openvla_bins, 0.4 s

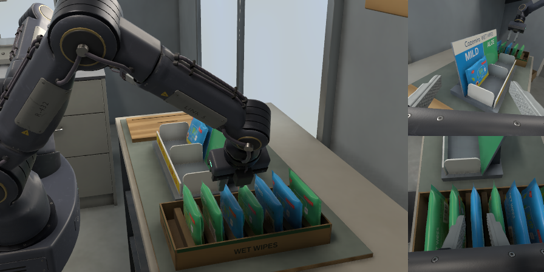R 57 99 980, -10 53 84, 97 -16 21, 34. L -163 -182 1516, 67 45 -60, -74 27 -62, 110. Base. Camera 611, -2 -92 -38

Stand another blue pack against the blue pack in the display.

129 144 135 130 129 125 79 128 128 128 128 128 128 254 128 128 128
